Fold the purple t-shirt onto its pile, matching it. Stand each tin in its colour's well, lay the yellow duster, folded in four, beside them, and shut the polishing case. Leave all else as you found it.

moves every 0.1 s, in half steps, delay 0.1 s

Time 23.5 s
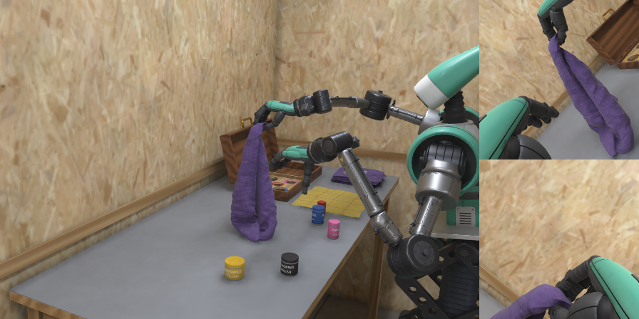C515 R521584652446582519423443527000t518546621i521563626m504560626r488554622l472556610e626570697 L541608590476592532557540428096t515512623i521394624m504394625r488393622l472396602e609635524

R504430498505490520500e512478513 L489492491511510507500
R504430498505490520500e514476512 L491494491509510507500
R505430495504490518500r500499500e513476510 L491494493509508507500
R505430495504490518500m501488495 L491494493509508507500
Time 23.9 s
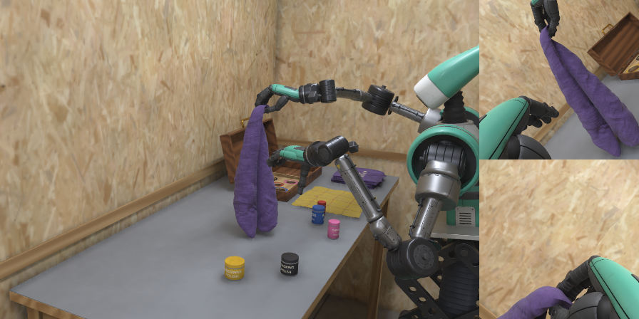C515 R521569651434573517429432520000t517546621i519563626m504560626r488554622l472555609e628566699 L538606589474588540549548427096t515512623i521394624m504394625r488393622l472396602e610638526

R504428498505490520500 L491494493511508507500
R504432498504490518500 L491494493511510507500
R504430498504492518500t502523488 L491494493509510507500
R504430498504492518500e510480503 L489494491509508507500
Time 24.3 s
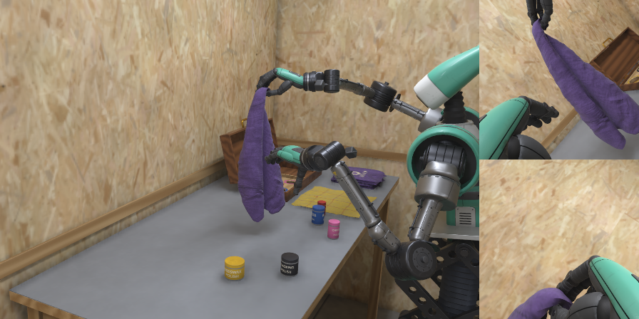C515 R521554650425564515437423513000t517546621i519563626m504560626r488553622l472555609e631563701 L536605588473583548542555428096t515512623i521394624m504394625r488393622l472396602e610641529

R503438496502490518500i501477491l500499500e511482505 L491494493509508505500
R504446498502492516500 L493494495507506505500
R502462498501494510500 L496496497504504503500
R502474500503498506500 L498498498504504501500
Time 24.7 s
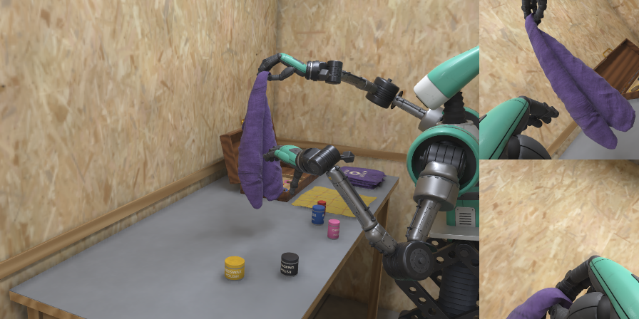C515 R522542649417555511446416508000t518547621i520563627m504560627r488553622l472555609e633560702 L534604586472580554536561429096t515512623i521394624m504394625r488393622l472396602e609642531

hold
R500496498500500502500
R500500500
hold
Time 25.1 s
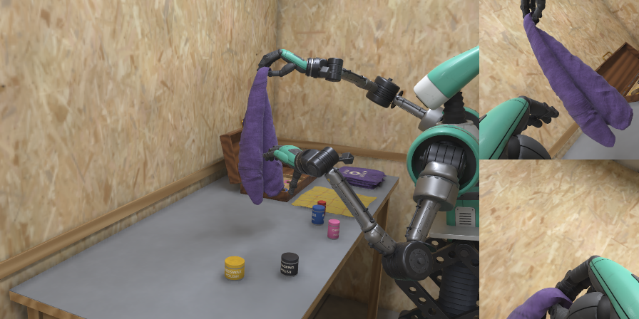C515 R521540649416553511447415507000t518547621i520563627m504560627r488553622l472554609e633559701 L534604586473579555535562430096t515512623i521394624m504394625r488393622l472396602e609642531

hold
hold
hold
hold
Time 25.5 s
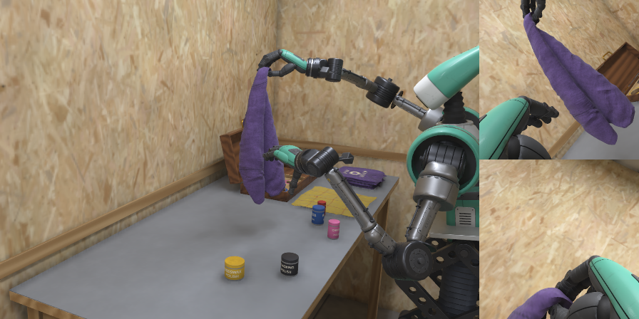C515 R522540649416553511447415507000t518547621i520563627m504560627r488553622l472554609e633559702 L534604586473579555535562430096t515512623i521394624m504394625r488393622l472396602e609642531

hold
hold
hold
hold
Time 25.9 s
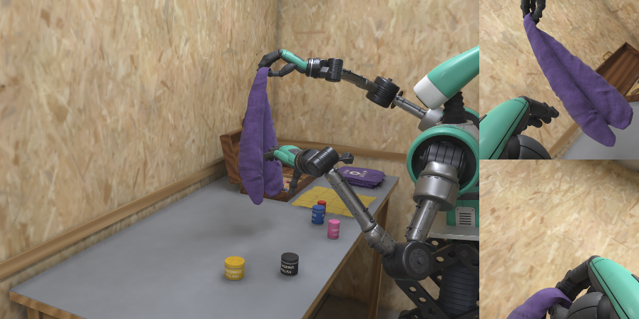C515 R522540649416553511447415507000t518547621i520563627m504560627r488553622l472554609e633559702 L534604586473579555535562430096t515512623i521394624m504394625r488393622l472396602e609642531

hold
hold
hold
hold
hold
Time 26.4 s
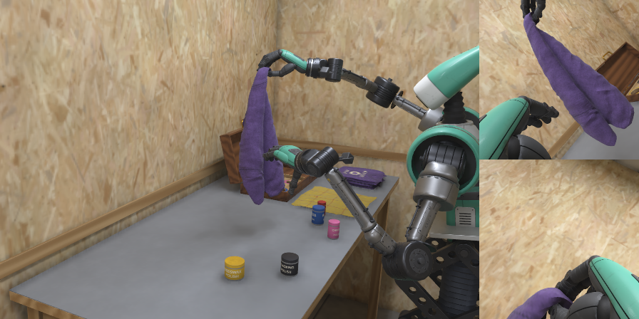C515 R522540649416553511447415507000t518547621i520563627m504560627r488553622l472554609e633559702 L534604586473579555535562430096t515512623i521394624m504394625r488393622l472396602e609642531

hold
L498500502502498498500t500499500i500501500m500501500r500501500l500501500
L495504505503496494500t500496501i500505501m500505500r500505500l500503502
L491508511506494487500i500505501
L488512516508492483500t500494501i500505501m500505500r500505500
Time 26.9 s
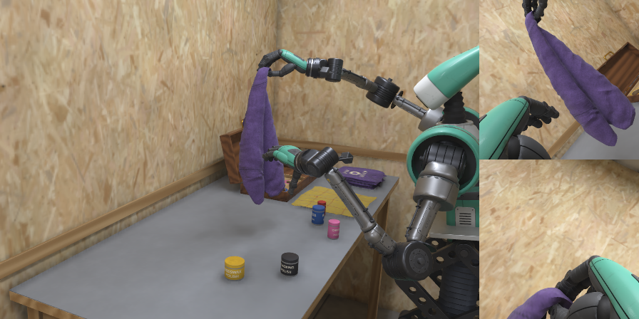C515 R522540649416553511447415507000t518547621i520563627m504560627r488553622l472554609e633559702 L534604587473579556537562431096t515510623i521396625m504395625r488395622l472397603e609642531

L484516520511490476500t500495501m500500501r500504500l500503502
L481518523513490474500t500489502i500505501m500501500
L481520525515488472500t500498500i500501500r500501500
L481518523515488472500t500494501i500503501m500503500
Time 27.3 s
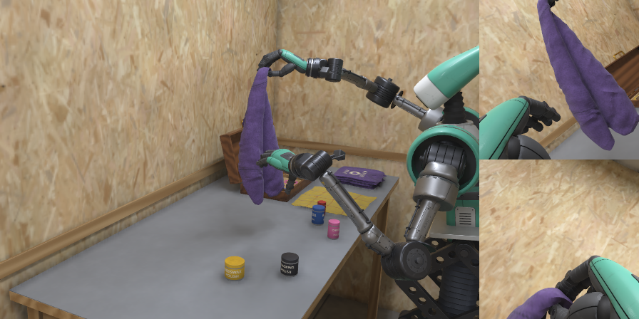C515 R522540649416553511447415507000t518547621i520563627m504560627r488553622l472554609e633559702 L531607591482578560551559438088t515503625i521402626m504398626r488401622l472400605e608643532

L481518523515488472500t500504499i500498499m500501500
L481518525515488474500m500501500
L481520525515486472500i500498499m500501500
L483520522513486472500
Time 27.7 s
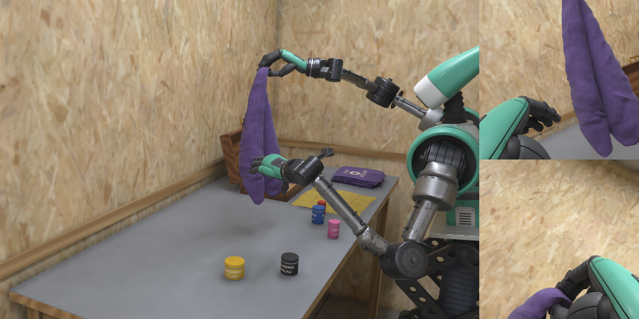C515 R522540649416553511447415507000t518547621i520563627m504560627r488553622l472554609e633559702 L527611596492574567568553449086t515503625i521402625m504401626r488401622l472401605e607644534

L483520522513488472500t500501500
L481520523515488474500
L481520525515488474500
L483522524515488472500
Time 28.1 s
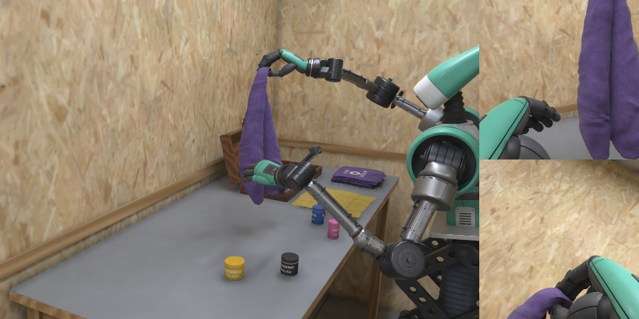C515 R522540649416553511447415507000t518547621i520563627m504560627r488553622l472554609e633559702 L524615601500569573580544459088t515505624i521401625m504401626r488401622l472401605e607645537

L483520522515488472500
L483520522513488472500
L481520525513488472500
L481520525515486472500
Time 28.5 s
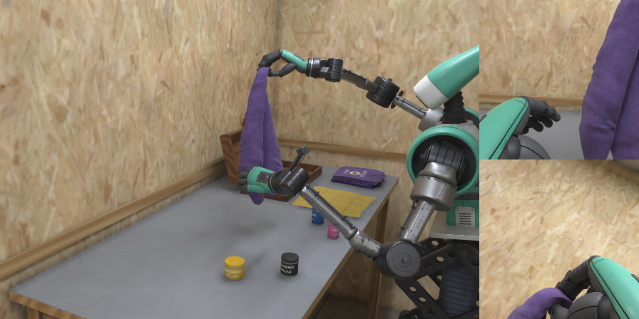C515 R522540649416553511447415507000t518547621i520563627m504560627r488553622l472554609e633559702 L520619606507559580591528471088t515505625i521401625m504401626r488401622l472401605e606646540

L483520524515486472500
L483520522513488474500
L485520522511490476500
L486516518511490478500
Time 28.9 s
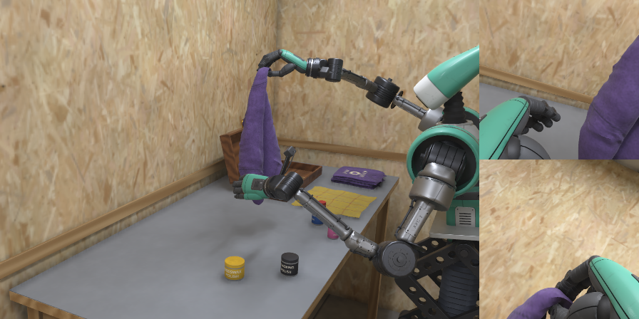C515 R522540649416553511447415507000t518547621i520563627m504560627r488553622l472554609e633559702 L517623611510550586597513481088t515505625i521401625m504401626r488401622l472401605e605647544

L492510513508492485500
L495506507505496491500
L498502502501498496500
hold
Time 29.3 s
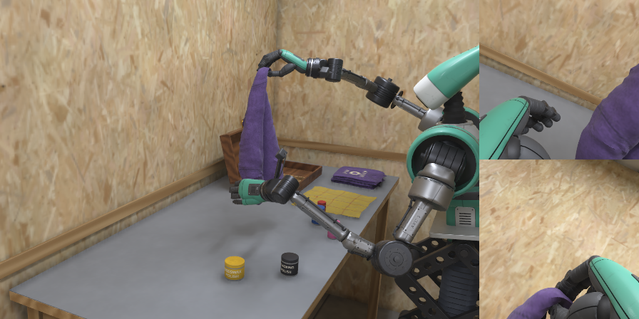C515 R522540649416553511447415507000t518547621i520563627m504560627r488553622l472554609e633559702 L514626615512542590599501487088t515505625i521401625m504401626r488401622l472401605e604648547

hold
L501502506
L504504512
L505508524
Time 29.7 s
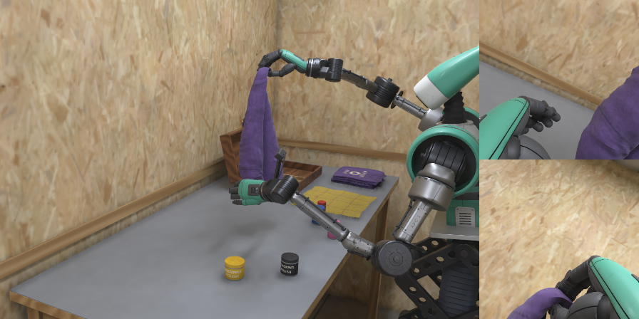C515 R522540649416553511447415507000t518547621i520563627m504560627r488553622l472554609e633559702 L514626615511542590599500487088t515505625i521401625m504401626r488401622l472401605e604648547

L506512533
L508516543
L508518549
L509520551
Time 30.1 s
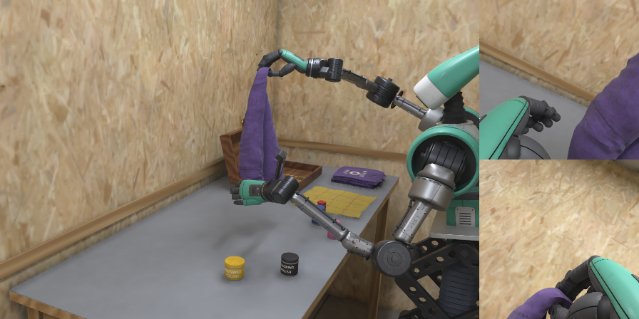C515 R522540649416553511447415507000t518547621i520563627m504560627r488553622l472554609e633559702 L515628622512542590599500487088t515505625i521401625m504401626r488401622l472401605e605649549

L509520551
L508518545
L505514538
L503510526
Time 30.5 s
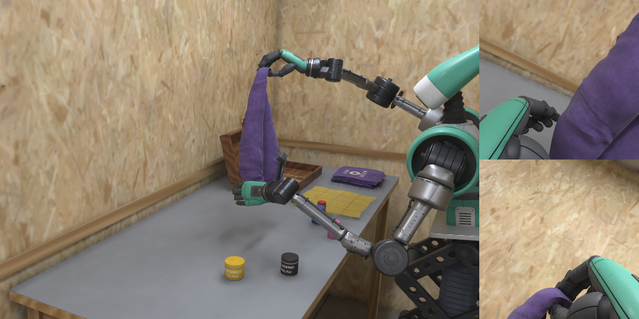C515 R522540649416553511447415507000t518547621i520563627m504560627r488553622l472554609e633559702 L517633632512542590599500487088t515505625i521401625m504401626r488401622l472401605e605651554

L504506518
hold
hold
L500498500
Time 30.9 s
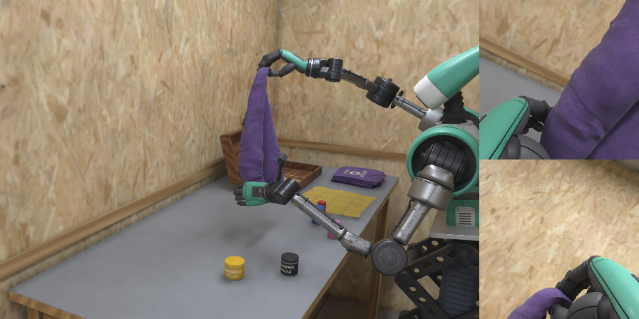C515 R522540649416553511447415507000t518547621i520563627m504560627r488553622l472554609e633559702 L517634636512542590599500487088t515505625i521401625m504401626r488401622l472401605e605652556

Lt500496500i500506500m500504500r500505500l500502501
hold
Lt500496500i500506500m500504500r500505500l500502501
Lt500496500i500506500m500505500r500505500l500503501
Lt500496500i500506500r500505500
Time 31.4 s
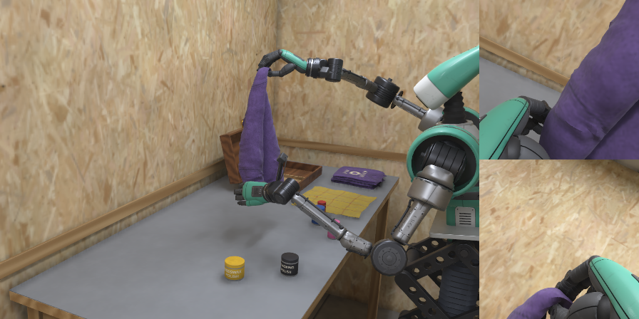C515 R522540649416553511447415507000t518547621i520563627m504560627r488553622l472554609e633559702 L517634636511542590599500487078t515500625i521408625m504406626r488406622l472403606e605652556

Lt500496500i500506500m500505500r500505500l500502501
Lt500497500i500506500m500505500r500505500l500504502
Lt500497500i500506500m500505500r500505500l501509502
Lt500496500i500505500m500505500r500505500l501503501
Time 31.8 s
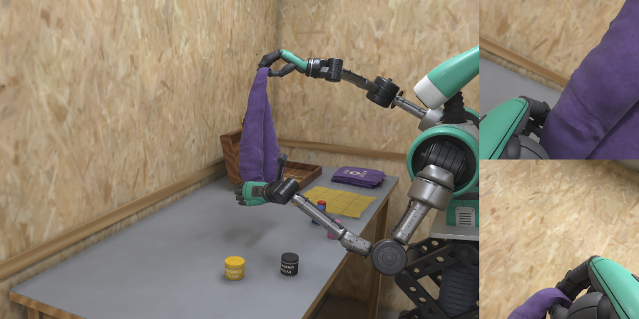C515 R522540649416553511447415507000t518547621i520563627m504560627r488553622l472554609e633559702 L517634636511542590599500487067t515496625i521416625m504412626r488413622l472407608e605652556

Li500505500m500505500r500505500l500504501
Lt500496500i500505500m500505500r500505500l500506500
Lt500496500i500505500m500505500r500505500l500506500
Lt500496500i500505500m500505500r500505500l500504500
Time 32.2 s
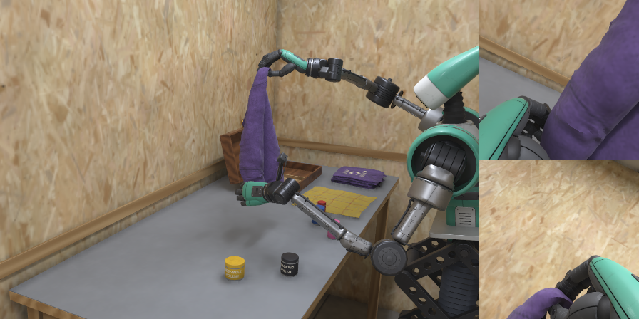C515 R522540649416553511447415507000t518547621i520563627m504560627r488553622l472554609e633559702 L517634636511542590599500487058t515492625i521422625m504417626r488418622l472414609e605652556

Lt500496500i500505500m500505500r500505500l500505500
Lt500496500i500505500m500506500r500505500
Lt500496500i500505500m500506500r500505500l500504500
Lt500495500i500505500m500506500r500505500l500504500
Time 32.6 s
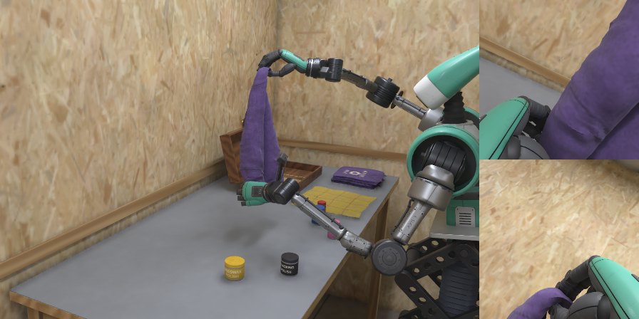C515 R522540649416553511447415507000t518547621i520563627m504560627r488553622l472554609e633559702 L517634636511542590599500487045t515487625i521428625m504425626r488425622l473421609e605652556

Lt500495500i500505500m500506500r500505500l500505500
Lt500495500i500505500m500506500r500505500
Lt500495500i500505500m500506500r500505500l500505500
Lt500494500i500505500m500506500r500505500l500505500
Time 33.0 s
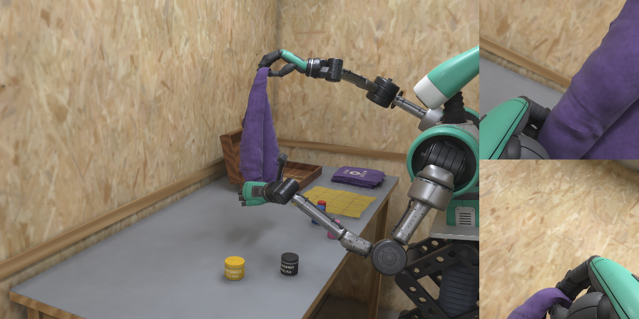C515 R522540649416553511447415507000t518547621i520563627m504560627r488553622l472554609e633559702 L517634636511542590599500487033t515481625i521435625m504432626r488431622l473426609e605652556

Lt500494500i500505500m500506500r500505500l500505500
Lt500494500i500505500m500506500r500505500l500505500
Lt500494500i500505500m500506500r500505500l500505500
Lt500494500i500505500m500506500r500505500l500505500
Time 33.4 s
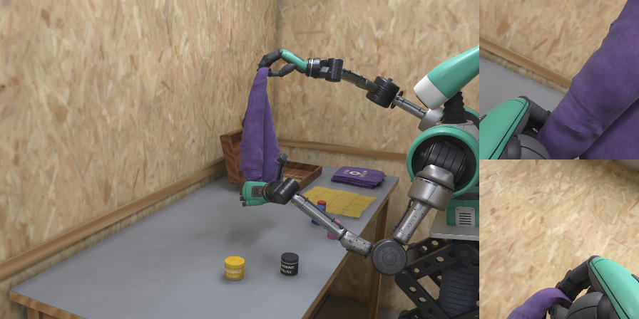C515 R522540649416553511447415507000t518547621i520563627m504560627r488553622l472554609e633559702 L517634636511542590599500487019t515475625i521441625m504440626r488437622l473433609e605652556

Lt500494500i500505500m500506500r500505500l500505500
Lt499494500i500505500m500506500r500505500l500505500
Lt499494500i500505500m500506500r500505500l500505500
Lt500494499i500506499m500506499r500505500l500505500
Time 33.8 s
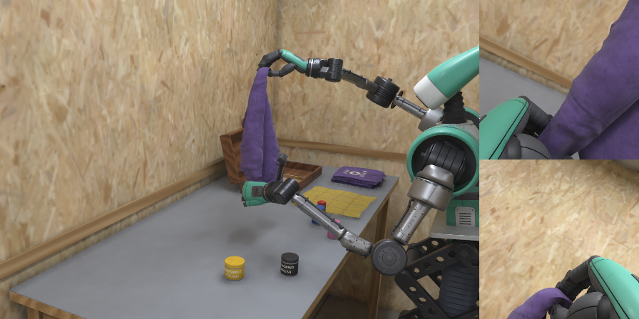C515 R522540649416553511447415507000t518547621i520563627m504560627r488553622l472554609e633559702 L517634636511542590599500487006t515467625i521447626m504447626r488444622l472439609e605652556

Lt500494500i500506499m500506500r500505500l500505500
Lt500494500r500505500l500505500
Lt500493500m500503499r500505500l500506500
Lt500495498i500502499r500504500l500507500
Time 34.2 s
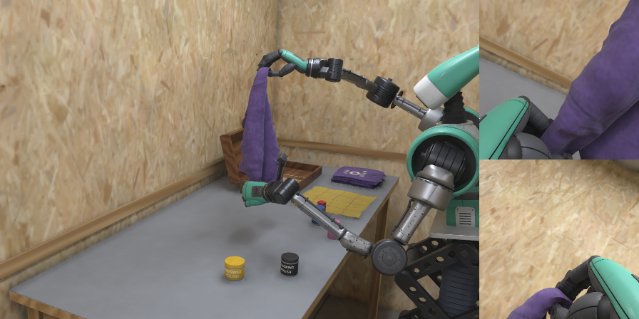C515 R522540649416553511447415507000t518547621i520563627m504560627r488553622l472554609e633559702 L517634636511542590599500487000t515464626i521450626m504451627r488450622l472445609e605652556

Lt502482493i499509496m500506496
Lt503470487i498516493m501509495
Lt505463482i497520491m501511494
hold
